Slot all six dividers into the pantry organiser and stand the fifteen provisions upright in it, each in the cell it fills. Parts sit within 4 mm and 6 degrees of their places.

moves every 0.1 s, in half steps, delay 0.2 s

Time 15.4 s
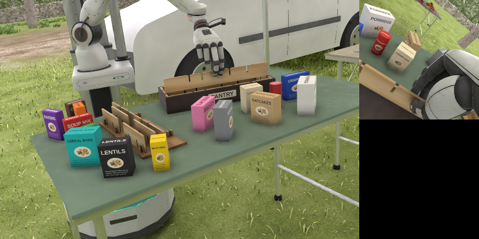C520 R528594627502599485518485403001t520556676i533578677m509578677r485561579l469559572e435475692

R499504501
R499500501
hold
hold
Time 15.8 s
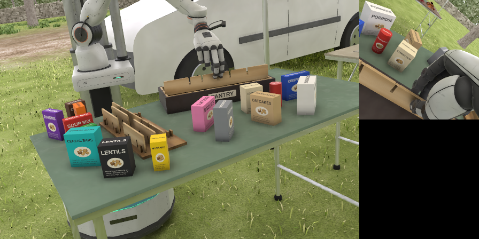C520 R528596627502599485518485403001t520556676i533578677m509578677r485561579l469559572e436476692

R497500500
R497502500
R497508503
R497514503
R497520500
R497522500
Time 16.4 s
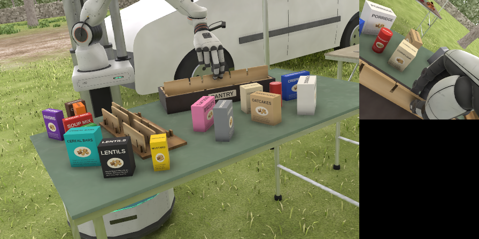C520 R528598627502599485518485403001t520556676i533578677m509578677r485561579l469559572e437477692

R497518500
R499510501499500499500
hold
hold
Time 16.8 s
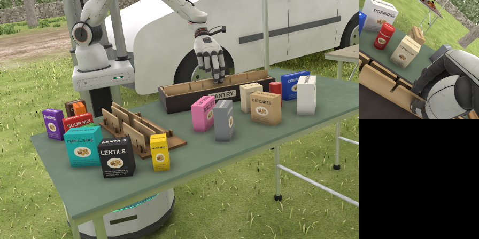C520 R528602627502599485518485403001t520556676i533578677m509578677r485561579l469559572e438479691

hold
R497500500
R499506501
R497512503496500498500
R498512504490500498500
